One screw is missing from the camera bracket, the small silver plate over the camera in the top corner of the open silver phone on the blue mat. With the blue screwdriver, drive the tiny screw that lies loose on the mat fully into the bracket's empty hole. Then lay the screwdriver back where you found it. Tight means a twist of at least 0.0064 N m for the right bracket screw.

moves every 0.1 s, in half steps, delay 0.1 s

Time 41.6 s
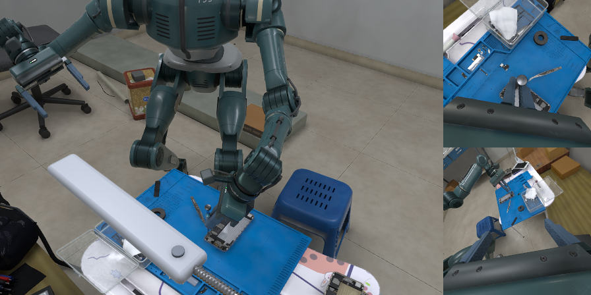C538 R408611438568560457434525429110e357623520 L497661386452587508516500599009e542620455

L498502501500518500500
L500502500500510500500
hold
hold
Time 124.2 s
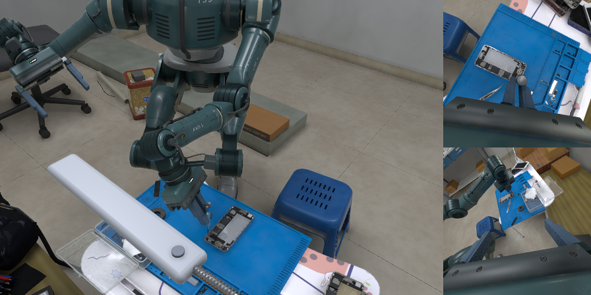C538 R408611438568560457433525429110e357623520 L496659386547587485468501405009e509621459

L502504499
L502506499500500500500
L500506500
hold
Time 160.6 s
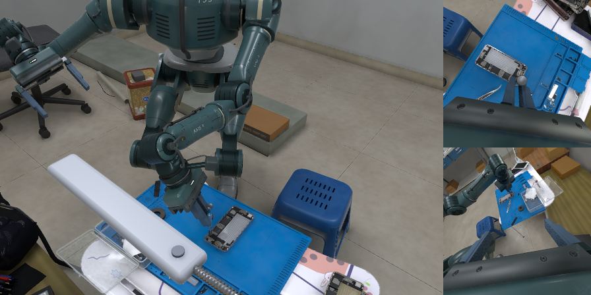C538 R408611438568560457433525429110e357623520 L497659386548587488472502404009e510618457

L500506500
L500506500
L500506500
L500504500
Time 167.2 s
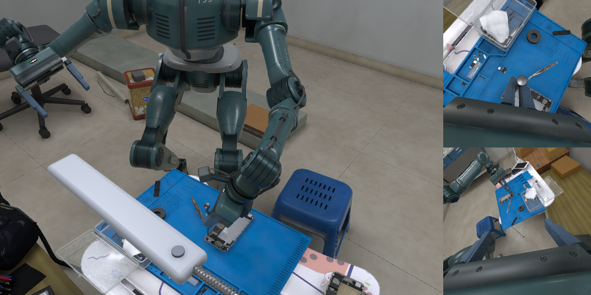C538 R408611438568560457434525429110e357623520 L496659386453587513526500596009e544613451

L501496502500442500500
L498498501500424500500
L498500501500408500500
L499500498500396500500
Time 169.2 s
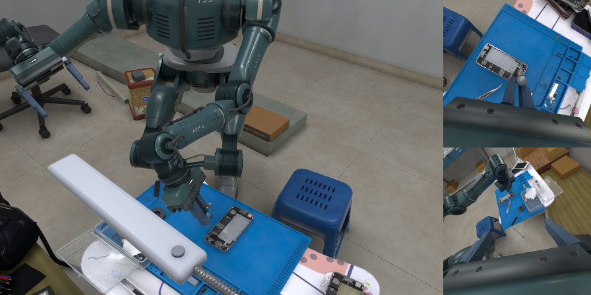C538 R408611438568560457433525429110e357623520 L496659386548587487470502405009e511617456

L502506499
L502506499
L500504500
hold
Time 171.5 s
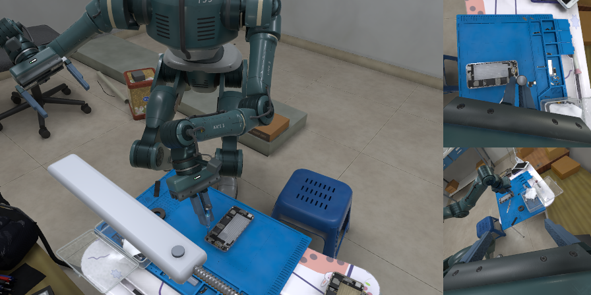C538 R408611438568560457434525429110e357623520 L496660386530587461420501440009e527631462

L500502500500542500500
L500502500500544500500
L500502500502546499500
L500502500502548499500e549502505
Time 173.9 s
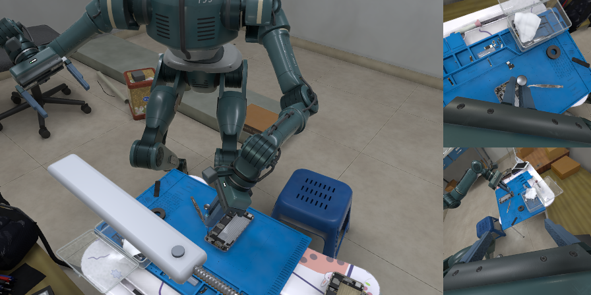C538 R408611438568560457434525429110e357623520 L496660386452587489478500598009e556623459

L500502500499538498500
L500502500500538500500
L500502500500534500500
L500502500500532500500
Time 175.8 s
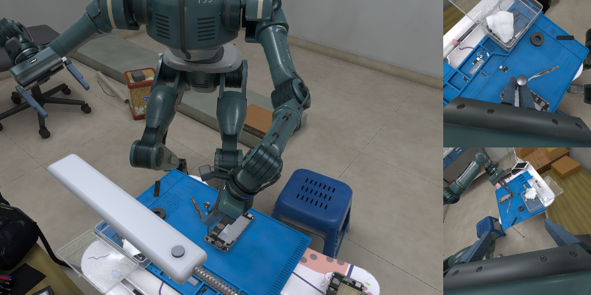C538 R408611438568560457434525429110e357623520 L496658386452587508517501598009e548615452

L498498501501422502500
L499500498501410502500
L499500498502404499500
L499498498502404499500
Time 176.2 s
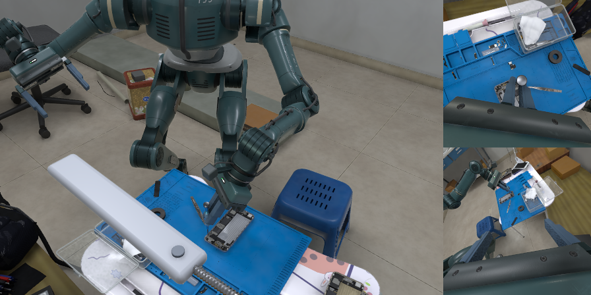C538 R408611438568560457434525429110e357623520 L496658386456587478457501590009e557624460

L498500501500404500500
L500500500500402500500
L500502500500402500500
L501502502500402500500
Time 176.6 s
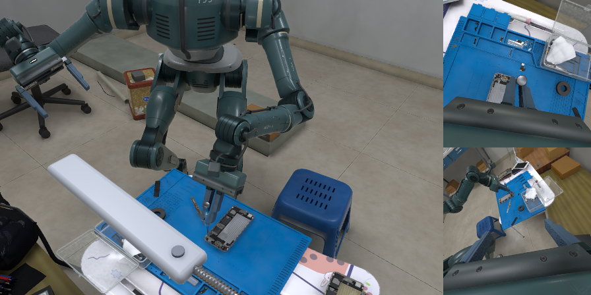C538 R408611438568560457434525429110e357623520 L496658385480587455409501542009e555630465

L501502502500402500500e433508491
L501500502500402500500
L502500499500410500500
L500502500500420500500
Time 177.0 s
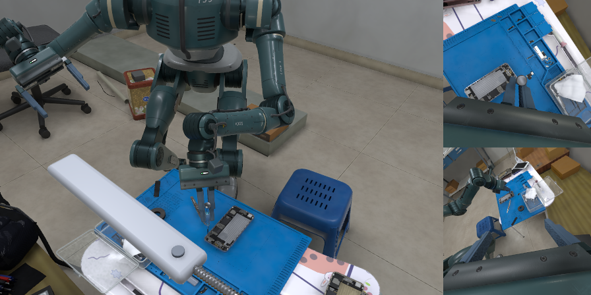C538 R408611438568560457434525429110e357623520 L496658386513587453403501474009e542632464

L502502499500436500500
L500502500500454500500
L500504500500476500500
L500504500
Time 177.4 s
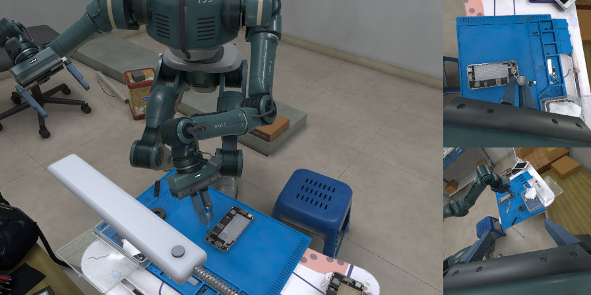C538 R408611438568560457434525429110e357623520 L496659386531587462422501438009e528630461

L502506499
hold
L500504500
hold
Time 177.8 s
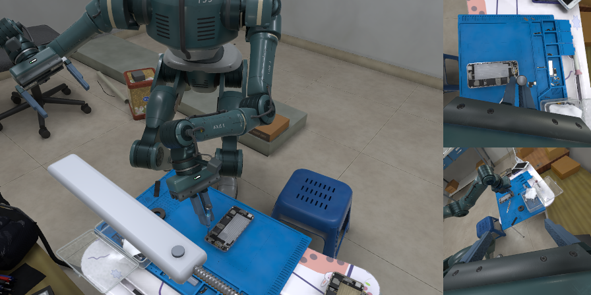C538 R408611438568560457434525429110e357623520 L496660386532587463422501437009e527630461

L500502500500504500500
L500502500500510500500
L500502500500516500500
L500502500500522500500
L500502500500528500500
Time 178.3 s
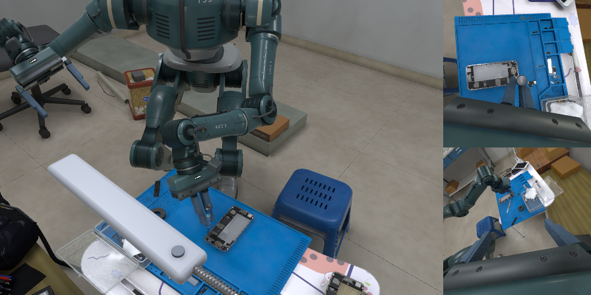C538 R408611438568560457434525429110e357623520 L496660386529587460419501442009e529630462

L500502500500534500500
L500502500500538500500
L500502500500544500500e545504506
L500504500500548500500
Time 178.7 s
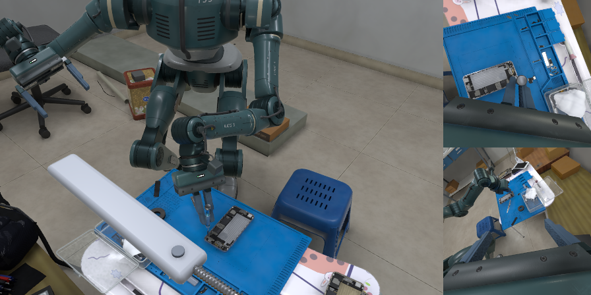C538 R408611438568560457434525429110e357623520 L496660386519587454407501462009e535633463

L500504500500550500500
L500504500502550499500
L502504499502552499500
L502506499502552499500
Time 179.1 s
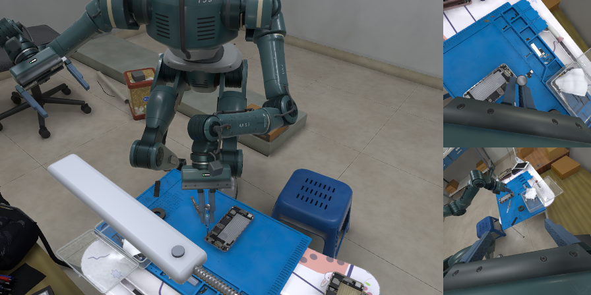C538 R408611438568560457434525429110e357623520 L496660386502587450400501497009e545633465

L502506499500552500500
L502506499500550500500
L502506499502550499500
L502506499502548499500
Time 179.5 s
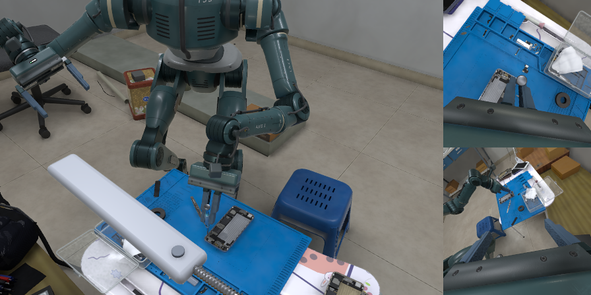C538 R408611438568560457434525429110e357623520 L496660386484587453406501533009e553632466

L502506499502546499500
L500506500501544498500
L500506500501542498500
L500506500500542500500
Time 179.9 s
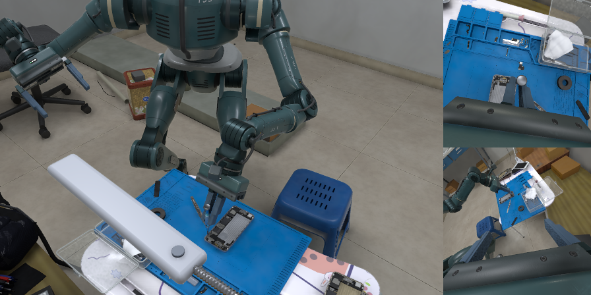C538 R408611438568560457434525429110e357623520 L496660386469587461422501563009e558629465

L502506499500542500500
L502506499501542498500
L502506499501540498500
L500506500502540499500
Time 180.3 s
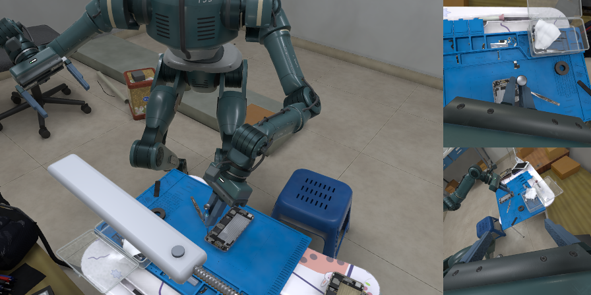C538 R408611438568560457434525429110e357623520 L496660386459587472444501583009e559626463

L500506500500540500500
L500504500499540498500
L500504500499538498500
L500506500501538498500
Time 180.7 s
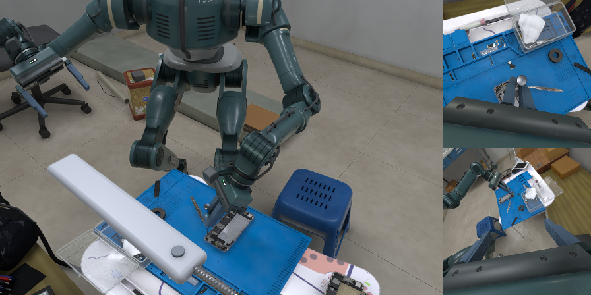C538 R408611438568560457434525429110e357623520 L496660386453587485470501596009e557623460

L500506500502538499500
L501506502499536498500
L501506502499534498500
L500506500501532498500
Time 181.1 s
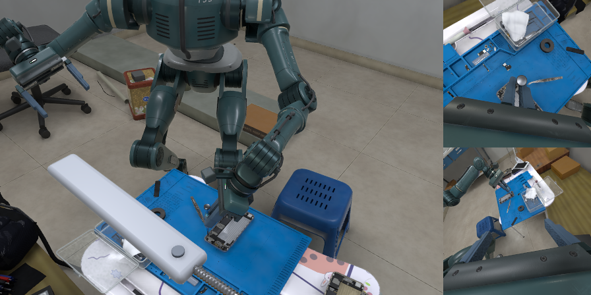C538 R408611438568560457434525429110e357623520 L496660386450587498497501600009e553619456

L500506500501530498500
L500506500499526498500
L501506502500522500500
L500506500501516498500
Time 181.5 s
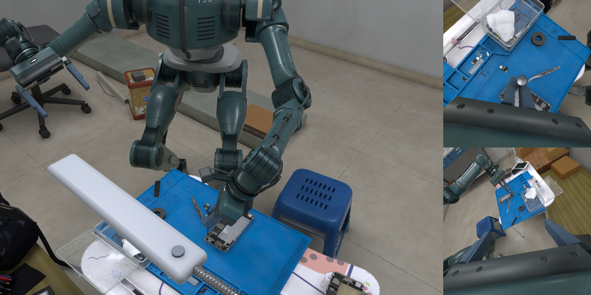C538 R408611438568560457434525429110e357623520 L496660386451587508518501598009e548614452

L500506500501510498500
hold
L501506502499502498500
hold
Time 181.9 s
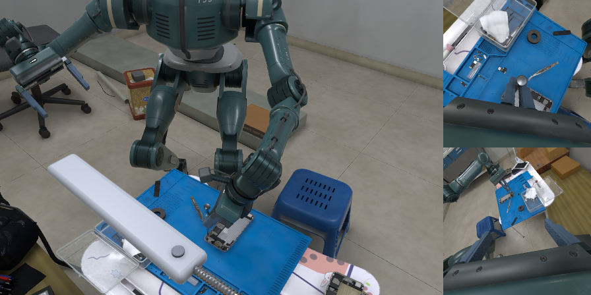C538 R408611438568560457434525429110e357623520 L496660386452587513526501596009e545612451

hold
hold
L501492502499500498500
L497482505497502497500
L490482511487508491500
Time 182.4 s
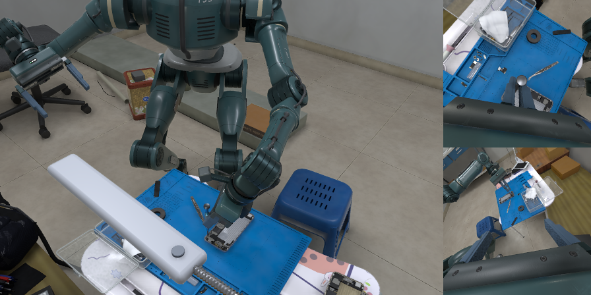C538 R408611438568560457434525429110e357623520 L496660386453587512527501596009e545612451

L484492519478514487500
L481500522473518484500
L480500524473520484500
L479502522473520484500e522508511
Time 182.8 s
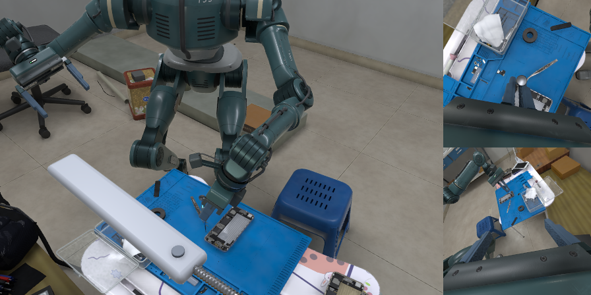C538 R408611438568560457434525429110e357623520 L493657389461592504536512593009e550615453

L482502524473518484500
L481502522473518484500
L481502522475520484500
L482504519475520484500
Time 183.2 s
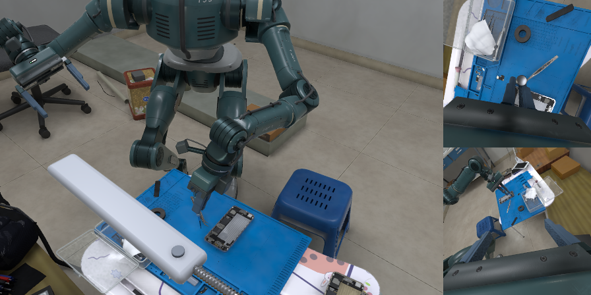C538 R408611438568560457434525429110e357623520 L489657394471595490550524583009e554617455

L482504519473518484500
L482504519473518483500
L482504519474520482500
L482504517474520482500
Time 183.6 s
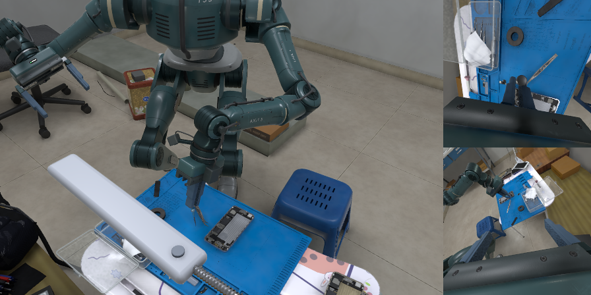C538 R408611438568560457434525429110e357623520 L486658397479595477562531572009e555618457

L482504517475520484500
L480506518475520484500
L482506517474520482500
L482506517474520482500
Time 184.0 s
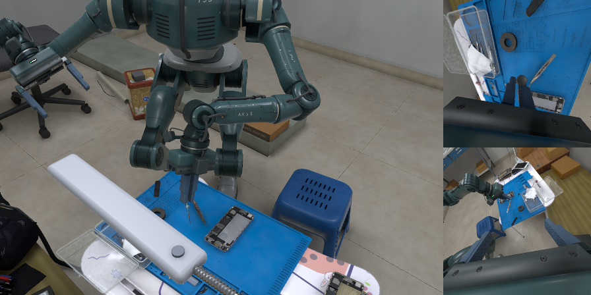C538 R408611438568560457434525429110e357623520 L482659401488591460577534553009e555619457

L482506517474520482500
L482506517475520484500
L482506517475522484500
L481508515475522484500
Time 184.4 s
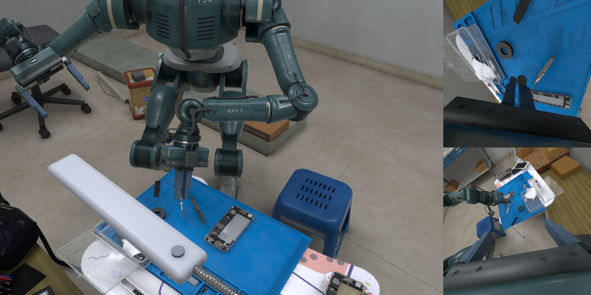C538 R408611438568560457434525429110e357623520 L478660405492584447587532538009e554620457

L481508515474520482500
L483508515474520482500
L481508515475522484500
L481508515477522483500
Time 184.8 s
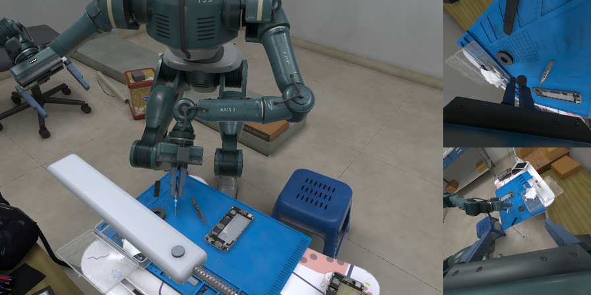C538 R408611438568560457434525429110e357623520 L475662408493574433595526518009e553621457

L482508517477522483500
L481508515475522484500
L481510515475522484500
L481512515475522484500
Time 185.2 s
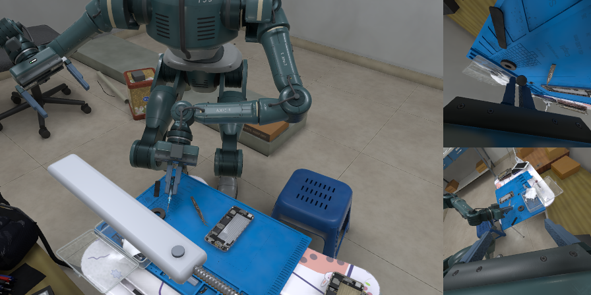C538 R408611438568560457434525429110e357623520 L470663412489561421599514496009e551622458

L483514515477520483500
L487522512484516488500
L491532506492508494500
L499532502
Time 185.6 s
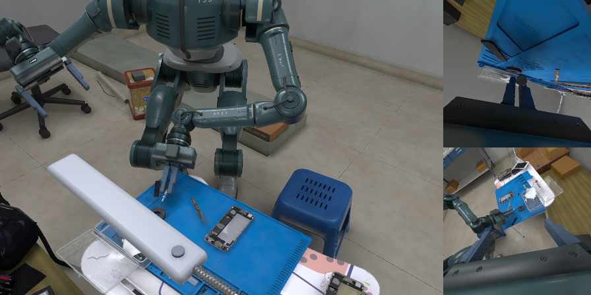C538 R408611438568560457434525429110e357623520 L467667414483549415598501481009e549624458

L500524500
L502514499500502500500
hold
L500500500500500500500
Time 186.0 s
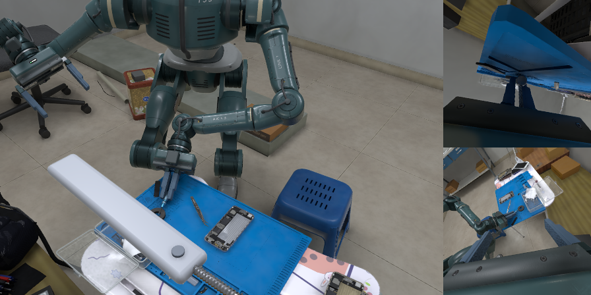C538 R408611438568560457434525429110e357623520 L466672415482548414598500480009e549626460

hold
L500500500
hold
L500500500500500500517
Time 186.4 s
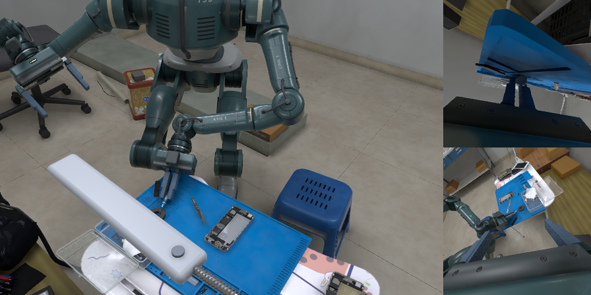C538 R408611438568560457434525429110e357623520 L466672415482548414598500480009e549626460

hold
hold
hold
L500498500
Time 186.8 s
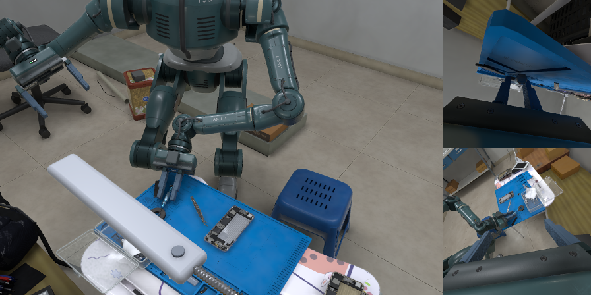C538 R408611438568560457434525429110e357623520 L466672415482548414598500480026e549626460

L500488500
L500474500
L500454500504500499500
L502442499512500497500
